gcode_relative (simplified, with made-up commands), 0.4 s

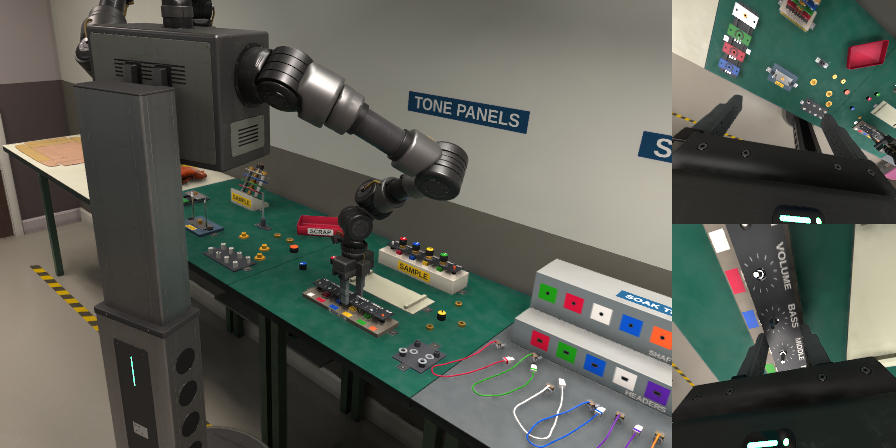R 275 -330 42, 0 0 -100, 96 -29 0, 45. L 564 386 521, 0 0 -100, 0 -100 0, 110. Base. Camera -901 -885 778, 82 43 -38, 47 -88 3

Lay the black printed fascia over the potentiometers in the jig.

T1 G91 G1 X-0.2 Y0.1 Z-6.1 A0.0 B0.0 C0.0 S35.3
